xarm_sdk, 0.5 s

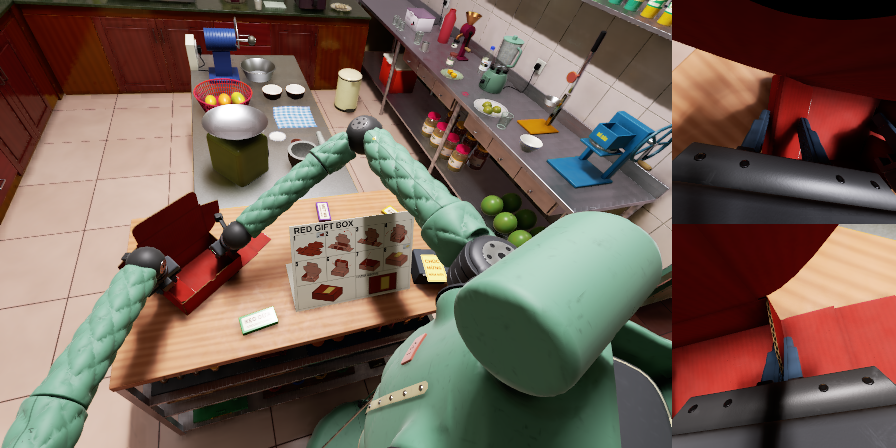R 843 -230 21, 55 -9 -83, -16 -99 0, 3. L 856 -14 65, 20 -19 -96, -18 -97 15, 40. Base. Camera 257 257 1006, 21 -63 -75, -88 -45 13
right.set_servo_cartesian([843.1, -229.7, 21.4, -179.9, -34.1, -9.4])
right.set_gripper_position(21)
left.set_servo_cartesian([856.3, -13.9, 65.2, 171.0, -13.2, -8.6])
left.set_gripper_position(307)
base.move(0.0, 0.0, 0.0)

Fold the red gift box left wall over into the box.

right.set_servo_cartesian([843.1, -231.6, 9.7, -179.9, -35.1, -9.5])
right.set_gripper_position(38)
left.set_servo_cartesian([857.8, -10.2, 22.5, 180.0, -13.0, -10.3])
left.set_gripper_position(260)
